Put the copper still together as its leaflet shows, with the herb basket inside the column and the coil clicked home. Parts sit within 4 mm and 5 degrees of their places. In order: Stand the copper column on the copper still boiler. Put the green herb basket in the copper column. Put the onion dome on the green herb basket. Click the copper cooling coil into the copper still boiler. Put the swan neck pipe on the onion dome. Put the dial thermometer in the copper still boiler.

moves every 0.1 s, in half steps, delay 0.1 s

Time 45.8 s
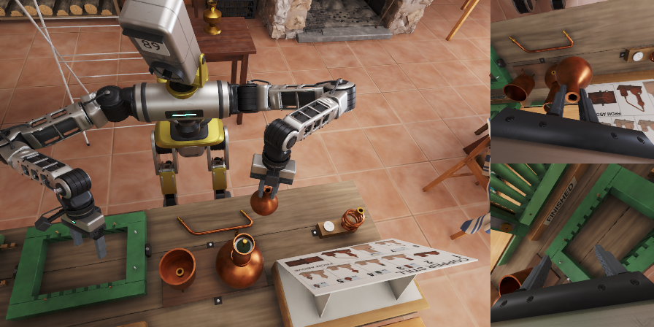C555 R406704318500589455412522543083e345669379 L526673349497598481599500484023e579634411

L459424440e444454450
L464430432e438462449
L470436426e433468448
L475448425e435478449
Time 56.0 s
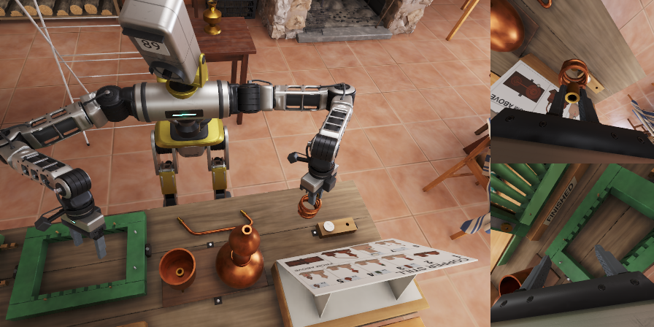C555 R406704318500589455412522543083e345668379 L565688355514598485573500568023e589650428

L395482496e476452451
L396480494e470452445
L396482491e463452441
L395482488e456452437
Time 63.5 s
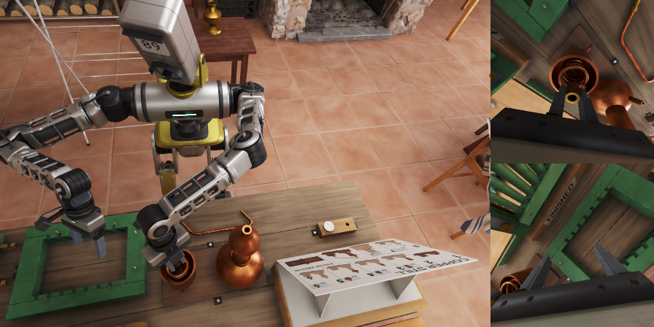C555 R406704318500589455412522543083e345669379 L467704309514598485573500568026e512644366

hold
hold
L500498500
L500484500
L499464502
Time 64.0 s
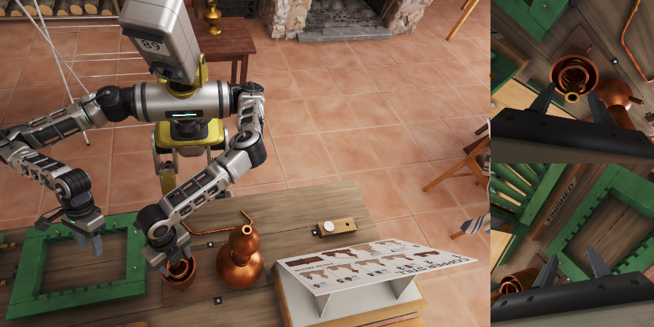C555 R406704318500589455412522543054e345669379 L467704309514598485573500568062e512644366

L501444503
L503434507
L511436516502500501500
R503502502 L522450529502498501500
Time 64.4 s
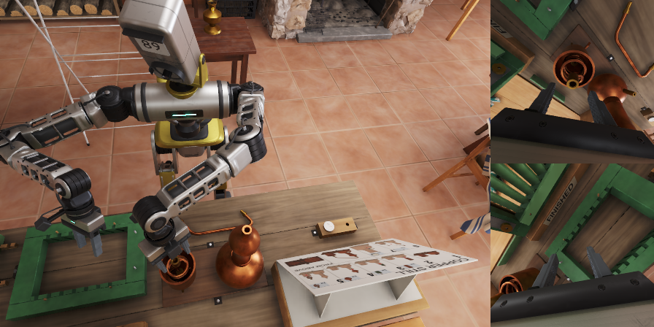C555 R406704318500589455412522543054e345669379 L467695309514598485573500568062e512639368

R515504507500502500500 L533470546502498501500
R529508510503504499500 L541490560502498501500
R548514517504508498500 L552504573502498504500
R564520525507512497500 L558514582
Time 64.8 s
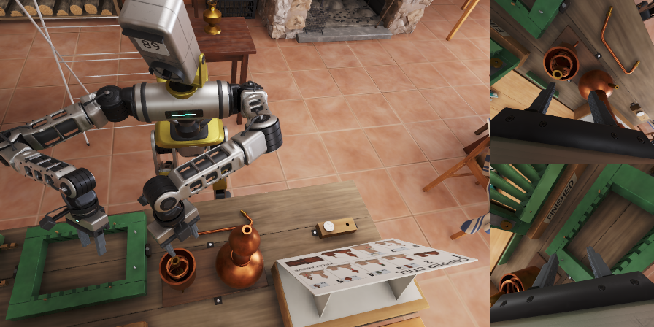C555 R409704319500590455413522544054e347669377 L474686319513598485572501569062e523632371

R581522532509516496500 L562518584503498502500
R591524536509520496500 L566518581505496503500e587490538
R592528537510522495500 L573520572505496503500e587494545
R594528538513524494500 L581520563505496503500
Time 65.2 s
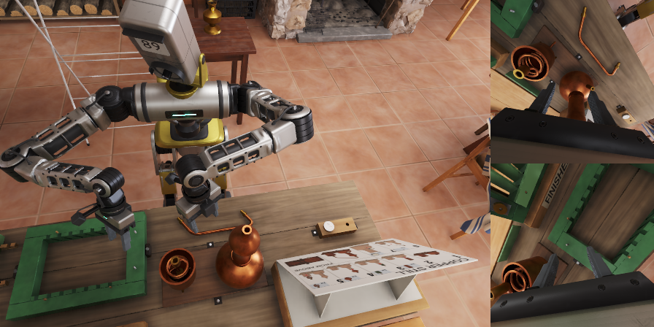C555 R426709325497592461419521555054e359672365 L487689336511599487571501570062e544629378

R596526539514526492500e589504449 L587522552
R596526539514528492500e592494455 L594522542505498503500
R593526539513528494500e588488462 L598522535505496503500
R595528540516528493500e593494469 L602522528503496502500
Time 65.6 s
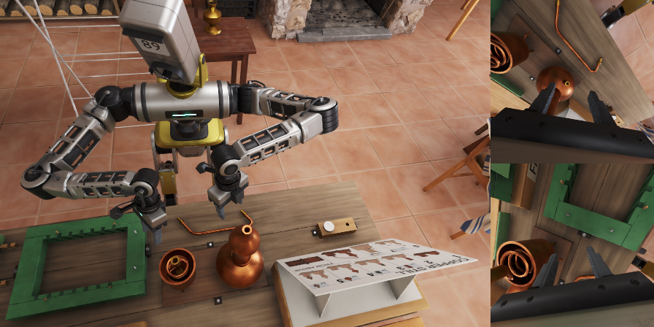C555 R444714332496595469431519569054e378674354 L503693347509599489570501572062e563632390

R596526539514528492500e592510478 L602522521503496502500
R596526539514528492500e590518486 L603520515505498503500
R596528539514528492500 L603520511505498503500
R597526537514526492500 L604520506503496502500
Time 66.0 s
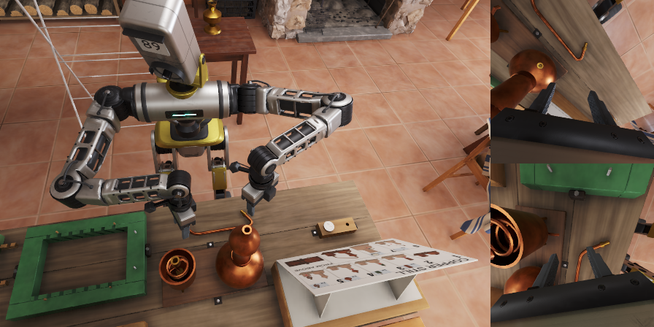C555 R464720341495598481448514584054e398675349 L525697352507599492568501574062e578640404

R596526539514524492500 L603522503503496502500
R596526539513524494500 L604522502503496502500
R592526537510522495500 L605522500503496502500
R585524533508518495500 L603520499e515520542
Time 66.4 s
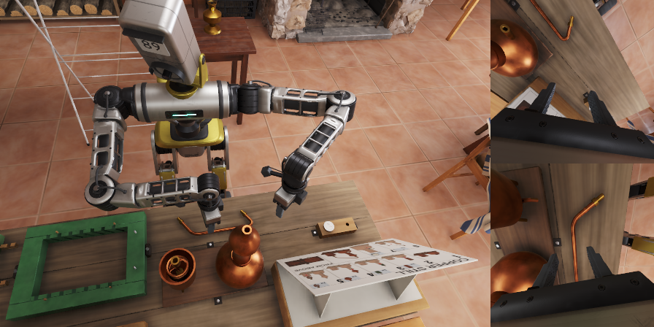C555 R488727350497600494468505595054e418681350 L550702354504600496566501575062e586649417

R571522526506514494500 L603520499502498501500
R551522519505510496500 L602520498502498504500
R531524511504506498500 L600526500503496502500
R513524505 L594532498502496501500
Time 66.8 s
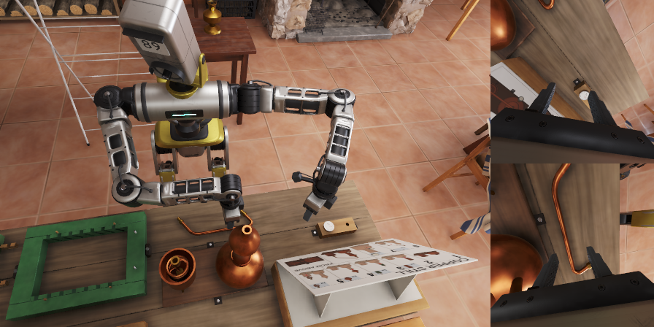C555 R502731356499600498478501598054e431684355 L570706354502600497564501576062e589654425

R503516502 L580546499502498501500
L564560499
L542566500502498501500
L523564500
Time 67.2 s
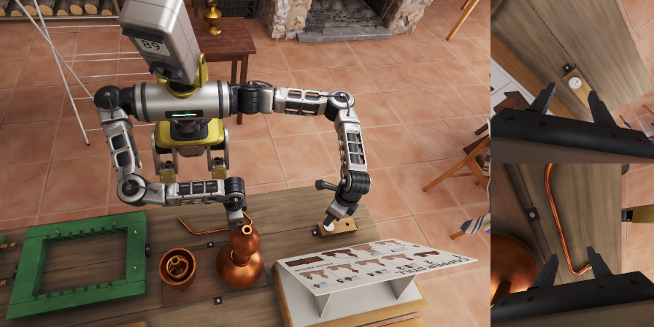C555 R505735357500600500480500598054e433685356 L589715354500600499563500578062e589657426

L510552499
L503534499
L500516500
hold
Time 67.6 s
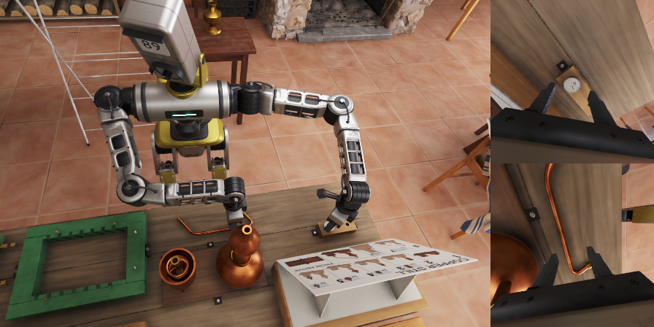C555 R505735357500600500480500598054e433685356 L594727354500600500562500578062e589659424

hold
R498502499
R500512500
R500524500
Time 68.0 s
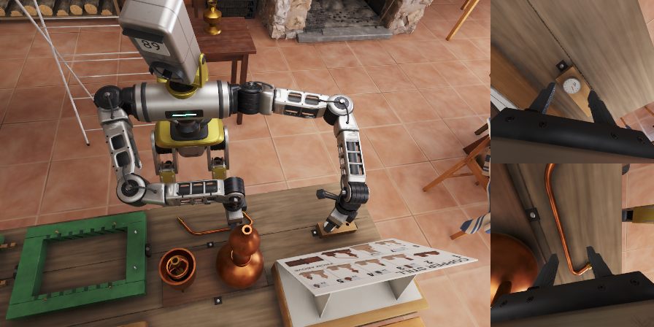C555 R505736357500600500480500598054e433686356 L594729354500600500562500578062e589659424

R500538500500502500500
R500544500
R500540500
R500528500
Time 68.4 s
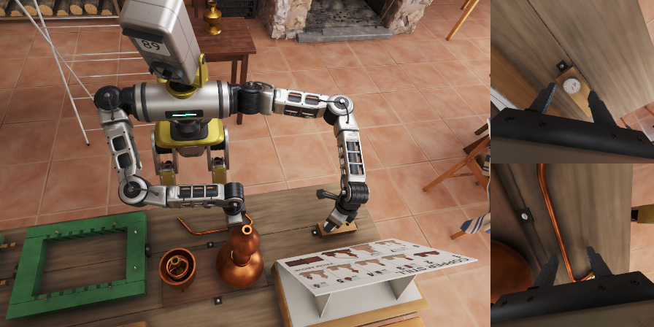C555 R505743357500600500481500598054e433689357 L594729354500600500562500578062e589659424

R500514500
hold
hold
R500500500500500500460
R500500500500500500460
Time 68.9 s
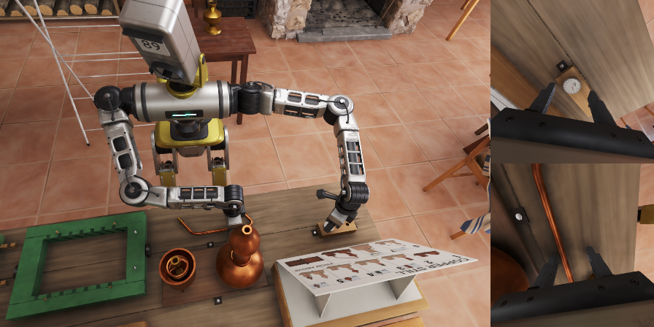C555 R505746357500600500481500598054e433691358 L594728354500600500562500578062e589659424

R500500500500500500460
R500500500500500500486
R500498500
R501484498498500499500
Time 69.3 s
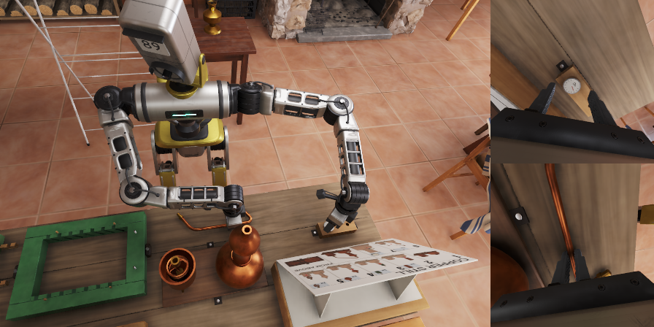C555 R505747357500600500481500598011e433691358 L594729354500600500562500578062e589659424

R501466498495502497500
R500444496486504492500
R502426492478508489500e485462482
R503416490473510486500e488454481
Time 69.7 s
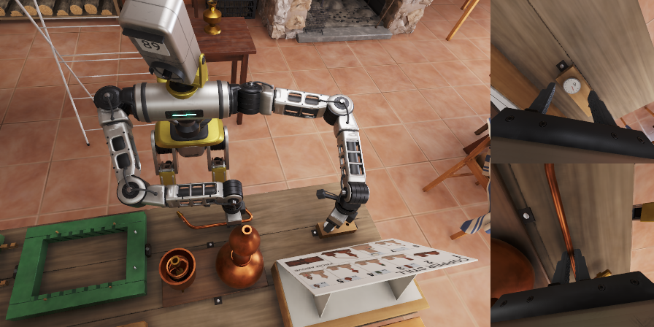C555 R505742357502600497482504598011e431688356 L594729354500600500562500578062e589659424

R502412489469510486500 Le498490499
R500414488469510486500
R501418487468510483500
R502422485468510483500
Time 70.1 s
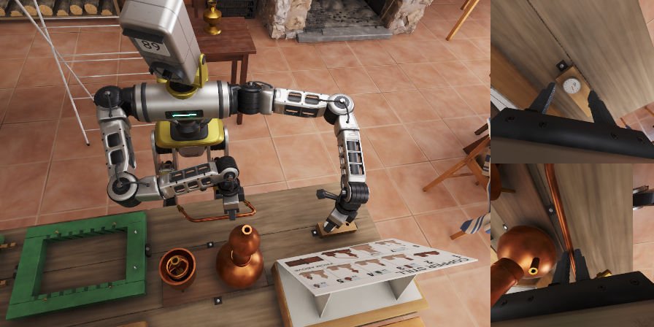C555 R505721354513595472492529595011e429679353 L594728354500600500562500578062e589658424

R499424486467512485500
R499426486467512485500
R500426484468510483500
R498428480468510483500e497438498 Le500498500
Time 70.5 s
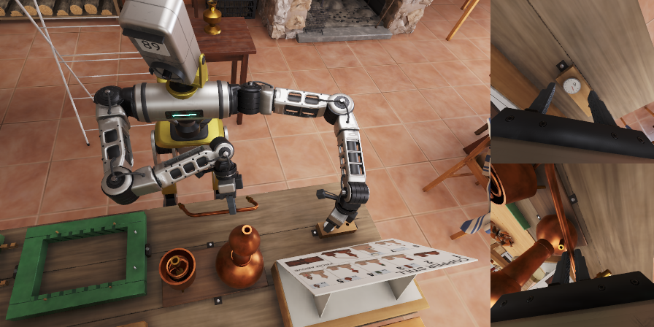C555 R505705351521583449505552585011e428670351 L594729354500600500562500578062e589658424

R496428479467510485500e494428499
R496428479467510485500
R496428476468510483500e495444504
R493428473468512483500e494438506
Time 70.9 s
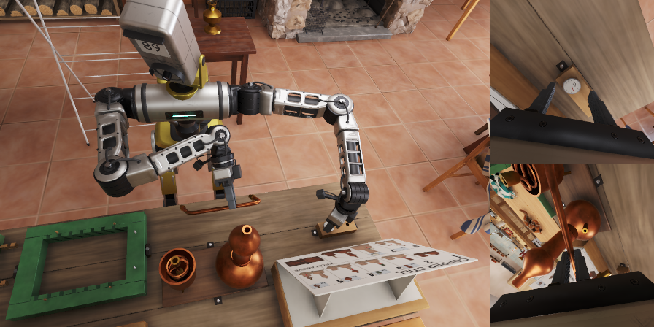C555 R505689347525565429518569570011e428658351 L594729354500600500562500578062e589659424

R491430472467512485500e491444507
R490432466467510485500
R489432461468510483500
R485434456468512483500
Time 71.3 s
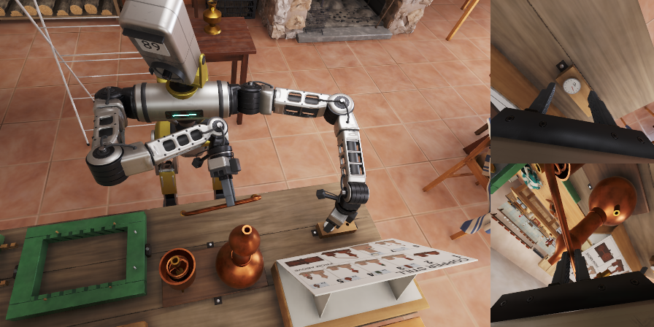C555 R503674340526542413532581549011e426647353 L594729354500600500562500578062e589658424

R481438449467512485500
R479440441467510485500
R477442437470510484500
R478446440473510486500
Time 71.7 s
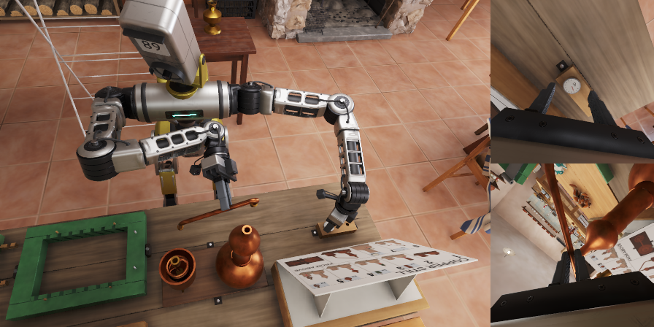C555 R499660329522517404545585526011e422642353 L594729354500600500562500578062e589658424

R483456448477508488500e479486499 L500502500
R486478457482506491500e485494498 L501510498
R489498468488504493500e490504497 L501518498
R492516481493502496500 L501530498
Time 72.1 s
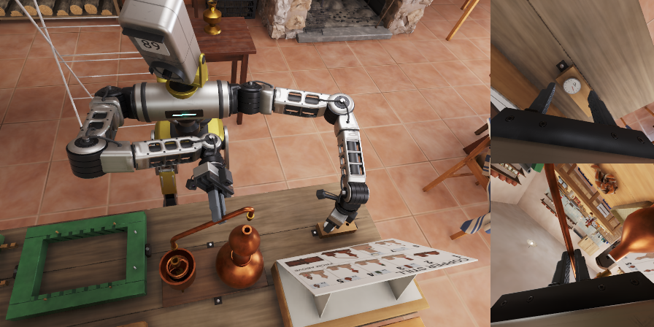C555 R495651318517498401554584508011e418640352 L594729353500600500562500578062e589658424

R497522493494502499500 L500534500
R498516499 L500530500
R500506500500500500500 L500522500
hold
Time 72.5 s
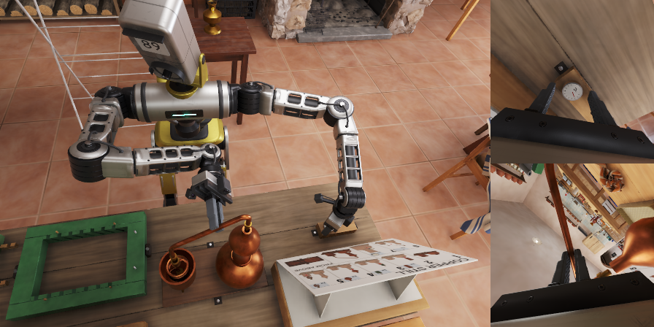C555 R494655315515493401556583503011e418643352 L594736353500600500562500578062e589659422

L500502500
hold
R500500500
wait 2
R500502500
R501506498498500499500
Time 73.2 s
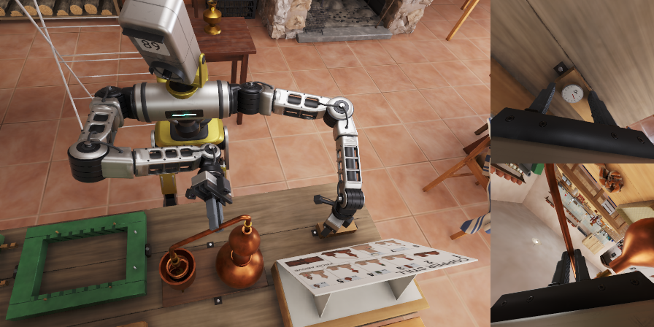C555 R494655315516494401556583504011e417643352 L594737353500600500562500578062e589660422

R501510498
R501512498
R500510500
R500510500
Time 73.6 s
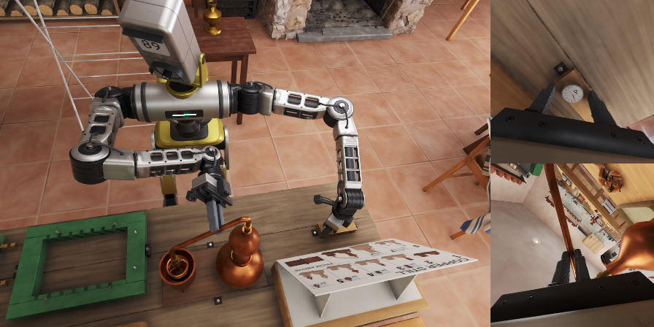C555 R495657315516493401557582503011e418644351 L594737353500600500562500578062e589660422

R500512500
R500512500
R500510500
R500510500
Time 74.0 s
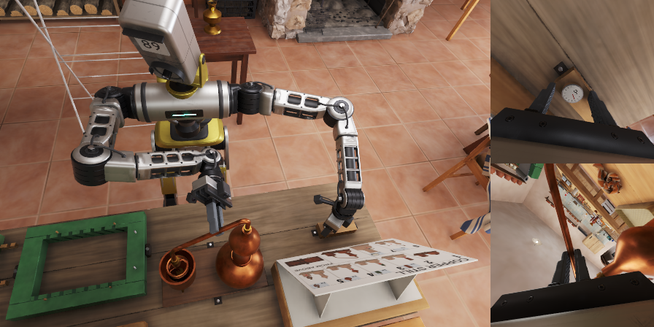C555 R494659315515493401557582503011e418646351 L594737353500600500562500578062e589660422

R500512500
hold
R500504500
hold
hold
R500500500500500500500
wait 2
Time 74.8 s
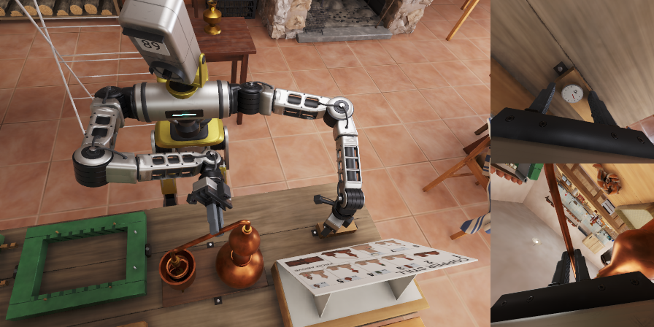C555 R495661315515493401556582503011e419647351 L594737353500600500562500578062e589660422

hold
R500500500500500500525 L500500500500500500460
L500500500500500500460
L500500500500500500460
L500500500500500500463
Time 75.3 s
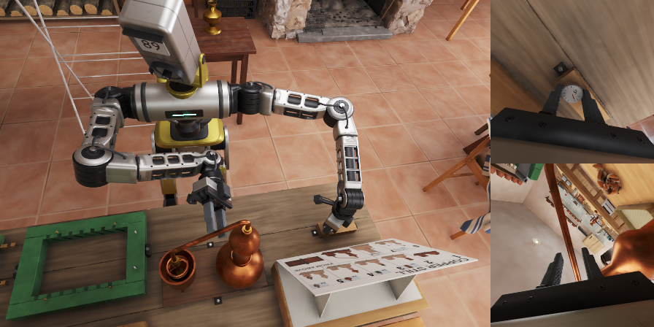C555 R495661315515493401556582503036e419647351 L594737353500600500562500578036e589660422

R499500502 L500496500
R496504514 L500484500
R492504528 L500468500
R486502538504500498500 L496450500
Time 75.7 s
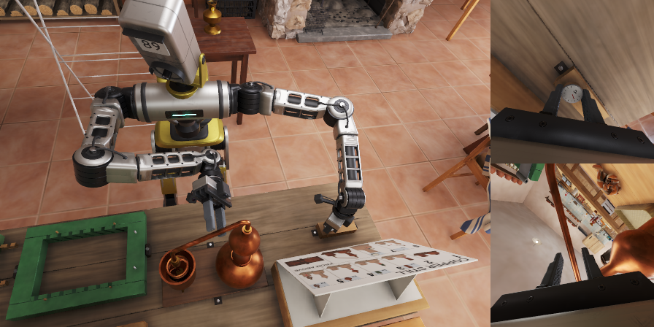C555 R494661317516493401556583503036e419647351 L594735353500600500562500578035e589659422

R476498537508502498500 L488442500498500499500
R460490520511504497500 L473450498496500500500
R444484504515504495500e450486498 L453464497494500499500
R426478495520506493500 L429470495489500498500
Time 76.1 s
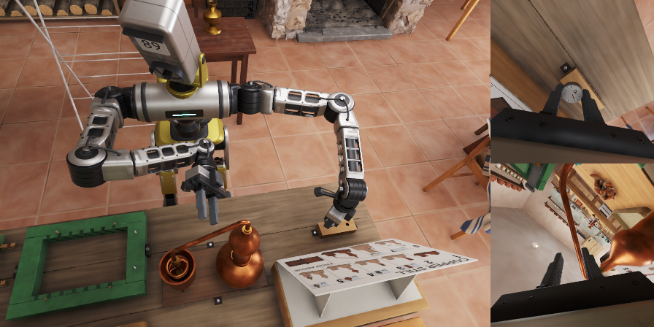C555 R489661323514498401558581507036e416647350 L591725353500600498562501578035e589658425

R414472492527508490500 L413472494488500497500
R409470492529508490500 L401472494485500498500
R409474492532508489500e408494513 L396472491483500497500e499488497
R409474492534508490500e412492519 L396470491480500498500e496482491
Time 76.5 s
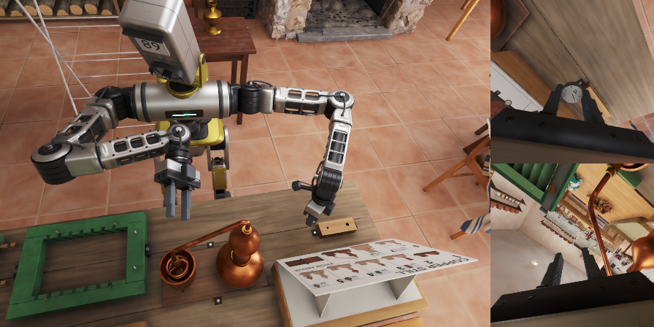C555 R471655321510515402563575518036e398645351 L573719352503599489562507578036e590657427

R411472493534508490500e413482529 L395470493480500498500
R408472494532510489500e413478536 L395470493480500498500
R408470494532510489500e418486539 L396468491480500498500
R413472494528508491500 L396470491480500498500
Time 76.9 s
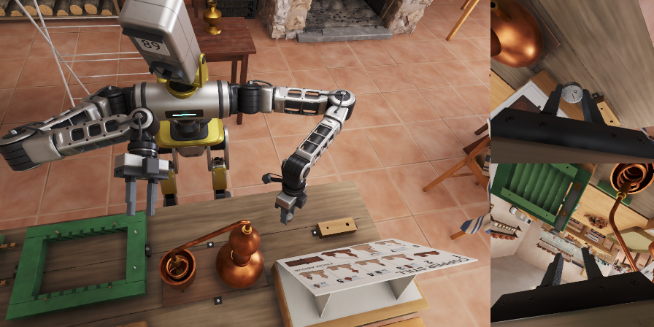C555 R449648320506541409571562533036e379642357 L548711350506596473563518576035e588653423

R421476495523506493500 L396470491480500498500
R438484495517504494500 L395470493481500496500
R453494497512504496500 L397470492483500497500
R472508497 L406474493487500499500e448456427
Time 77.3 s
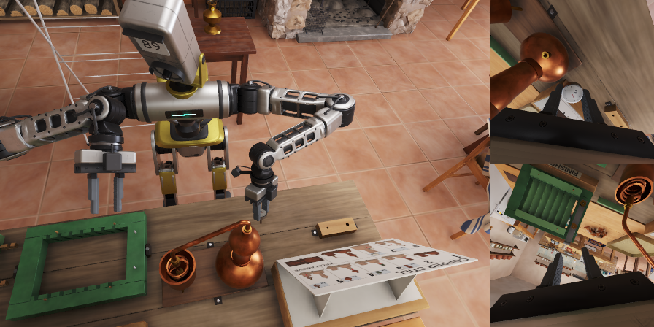C555 R434644319505555417576552539036e365642364 L525705348509591459564526572035e583646410

R487516499503502499500 L421480492488500500500e446460438
L440496487491500499500
R500506500 L461512484494500499500
L481522481
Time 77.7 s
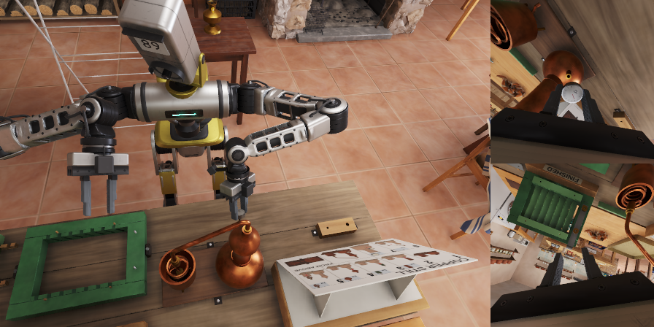C555 R431646319505557418577551540036e362644365 L509702346510587452564531570035e572638395

L496522484497500501500
L501514491
hold
L500500500
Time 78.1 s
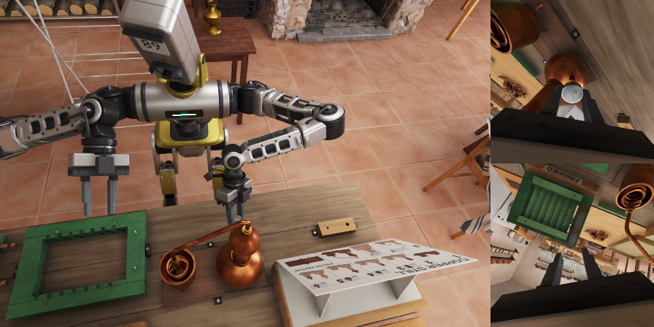C555 R431646319505557418577551539036e362644365 L508706343510587451564532570036e569640391

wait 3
L501502498500502500500
L503506495
L503508495
L501510494
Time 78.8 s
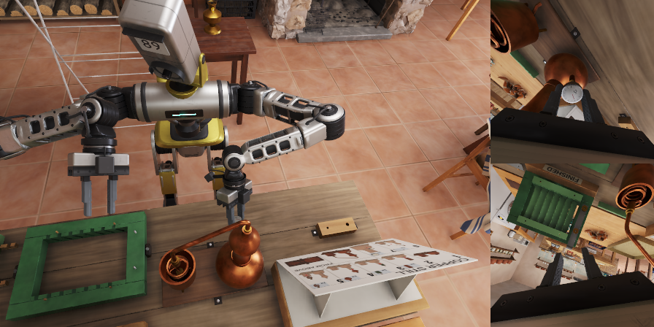C555 R431646319505557418577551539036e362644365 L508707343509587451565532569036e569640391

L501510494
L501510494
L500510496
L500510496
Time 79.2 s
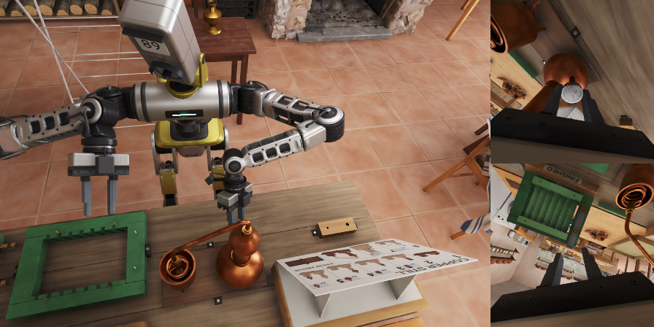C555 R431646319505557418577551539036e362644365 L508709341509587451564532569036e569641391

L501510494
L501510494
L501510494
L501508494
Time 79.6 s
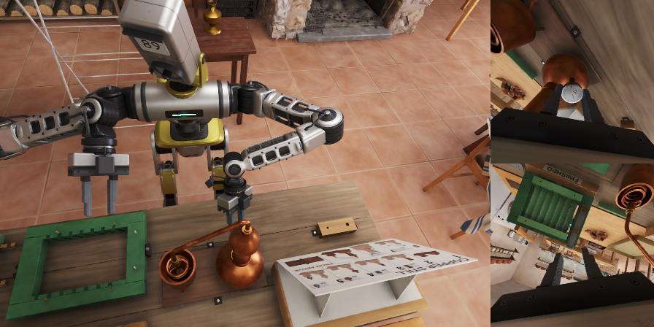C555 R431646319505557418577551539036e362644365 L509711340509587451565532569035e569643390

L500508496
L500510496
L501510494
L501508494
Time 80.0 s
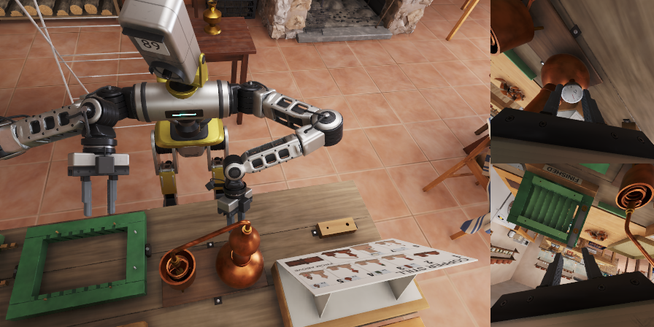C555 R431646319505557418577551539036e362644365 L509713339509587451565532569035e569644389

hold
hold
L500504500501500498526
hold
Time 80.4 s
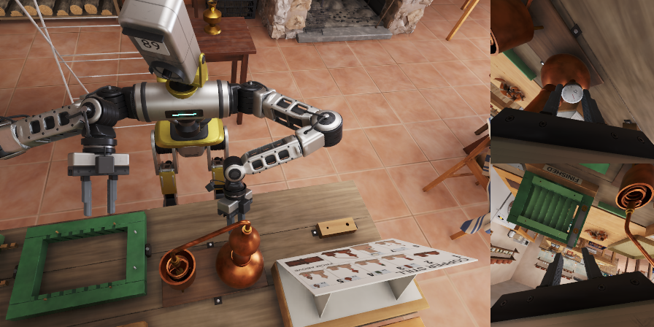C555 R431646319505557418577551539036e362644365 L509714338509587451565532569035e569644389

L501502498500500500500
hold
hold
L499492506
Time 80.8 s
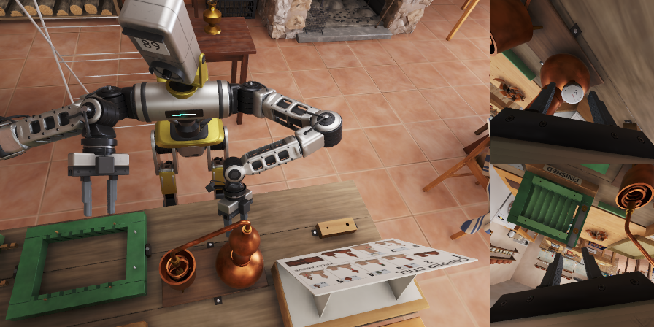C555 R431646319505557418577551539036e362644365 L509714338510587451565532569062e568644388

L497478512
L498458520500502500500
L500438523501508498500e509464528
L505418522503514495500
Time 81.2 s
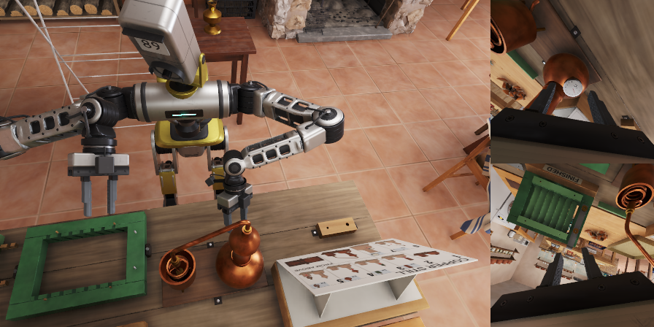C555 R431646319505557418577551539036e362644365 L509708341509587451566532568062e569642390

L511402516506520494500
L516394512507524492500
L517392510507526492500
L516392512507528492500
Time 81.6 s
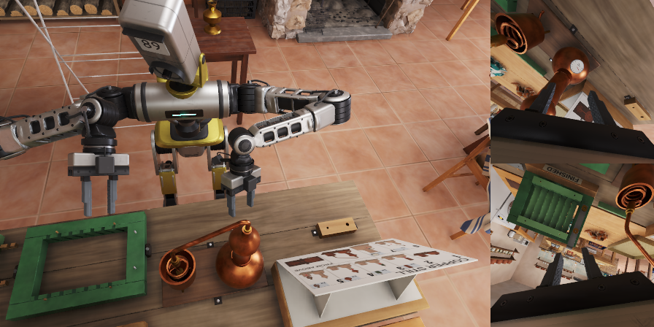C555 R431646319505557418577551539036e362644365 L511686345506588453577526558062e573634400

L516394512507528492500e506474536
L517394510505528491500e499472529
L517394510505526491500e495474520
L514406511506522494500e492476514
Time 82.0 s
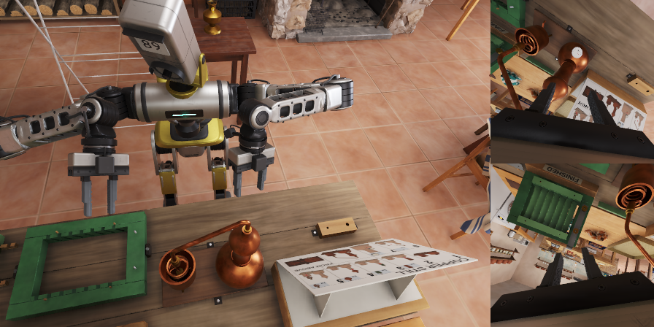C555 R431646319505557418577551539036e362644365 L514666347502590456588520544062e574629408

L512422507503516495500
L509450505502510497500
L507482504
L504500500501502498500
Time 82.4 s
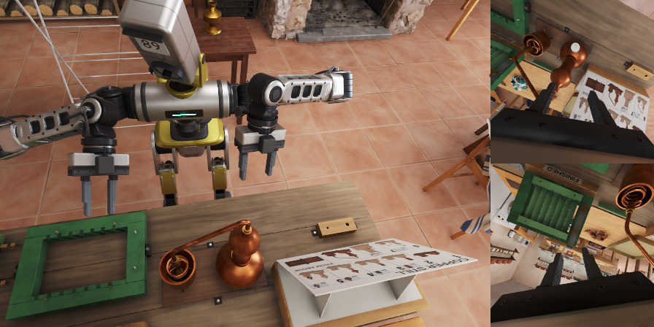C555 R431646319505557418577551539036e362644365 L517649349499591459593516533062e573625410

hold
L500502500
hold
hold
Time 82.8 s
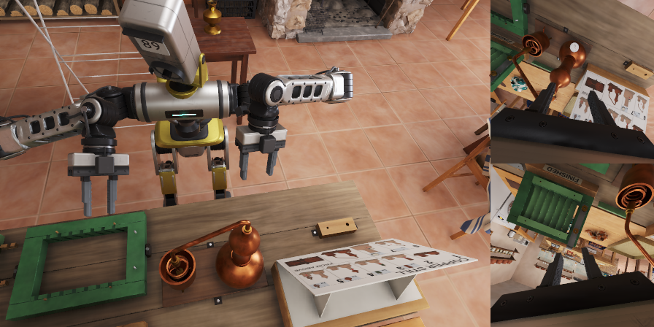C555 R431646319505557418577551539036e362644365 L518649349499591459594515532062e573625410

hold
hold
hold
hold
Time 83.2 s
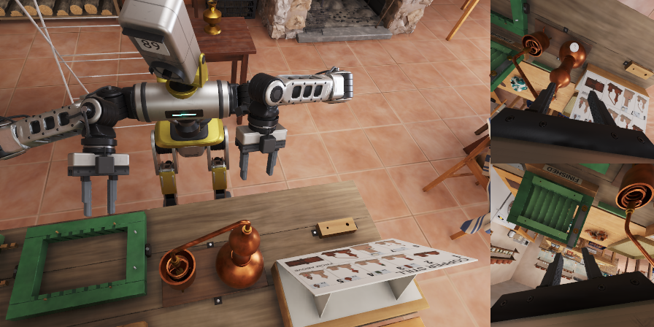C555 R431646319505557418577551539036e362644365 L518649349500591459594515532062e573625410

hold
